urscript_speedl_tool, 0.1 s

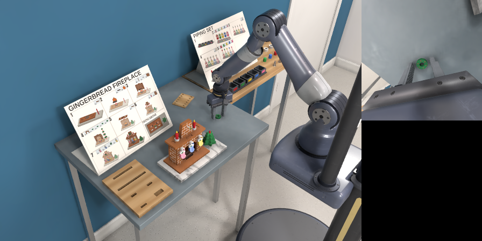R 180 1046 1316, 0 100 0, -89 0 -45, 44. Base. Camera 1060, 0 63 77, 100 0 0

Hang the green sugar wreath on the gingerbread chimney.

speedl(in_tool([0.000, 0.000, 0.000, 0.00, 0.00, 0.00]), a=5)
rq_move(202)
set_base([0.000, 0.000, 0.00])
